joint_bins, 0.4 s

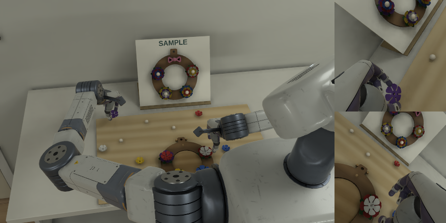R joints 70 20 -97 113 -150 89 -84, 473 10 75, 0 0 -100, 100 0 0, 28, tips 15 17 124, 15 77 125, 6 43 74, -10 40 66, -22 39 59. L joints 57 48 -61 66 80 -49 -19, 677 346 64, 0 0 -100, -88 47 0, 20, tips 15 -22 124, 15 -71 125, 6 -43 71, -10 -40 63, -21 -40 57. Torso joints 768. Base. Camera -257 317 1006, 69 -13 -71, -16 -99 3

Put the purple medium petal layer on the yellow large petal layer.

129 159 124 137 124 107 118 74 128 128 128 128 128 128 128 128 128 128 128 128 128 128 128 114 158 125 205 117 126 156 15 128 128 128 128 128 128 128 128 128 128 128 128 128 128 128 128 128 128 128
